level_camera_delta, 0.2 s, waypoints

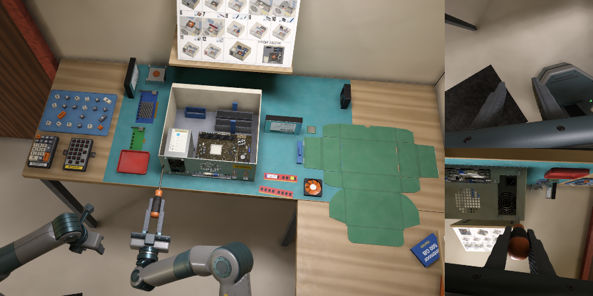R -244 1394 493, 8 3 100, -99 -12 9, 29. L -461 1440 345, 0 100 0, 97 0 -23, 50. Base. Camera 2401, -1 89 45, 100 1 0

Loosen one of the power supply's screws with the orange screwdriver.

R501499515503500531491 L500500500 B500500500
